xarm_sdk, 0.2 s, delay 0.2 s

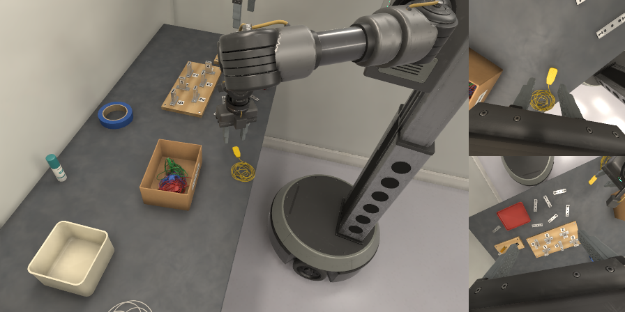R 510 89 331, 0 0 -100, 0 100 0, 110. L 426 333 73, 0 1 -100, -77 -63 -1, 43. Camera 212 991 790, 20 -62 -76, -93 -37 6
right.set_servo_cartesian([510.3, 88.8, 331.4, -179.9, 0.0, 180.0])
right.set_gripper_position(850)
left.set_servo_cartesian([426.1, 333.0, 72.7, -179.7, 0.1, -50.6])
left.set_gripper_position(336)

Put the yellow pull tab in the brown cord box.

right.set_servo_cartesian([510.3, 88.7, 331.5, -179.9, 0.0, 180.0])
left.set_servo_cartesian([417.6, 322.9, 57.2, -179.9, 0.0, -53.7])
